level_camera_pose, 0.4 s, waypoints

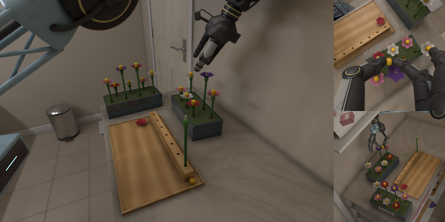R 114 197 665, -45 88 16, 29 -3 96, 10, tips 0 -18 175, 30 95 176, 0 15 177, -30 94 176. Camera 479, -3 51 86, 100 5 0
R528549416455588516529497596010t500500500i500500500m500500500r500500500

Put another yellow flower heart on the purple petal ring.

R540549418466592520545497589000t500508497m500487495
